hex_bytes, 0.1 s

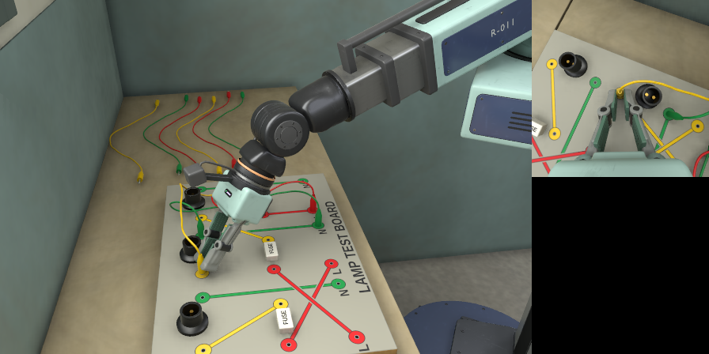R -98 502 565, -49 81 -31, -53 0 85, 11. Base. Camera 528, -1 53 85, 100 2 0

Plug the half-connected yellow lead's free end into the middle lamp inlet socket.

7F57FF80E800800800FFF800800800
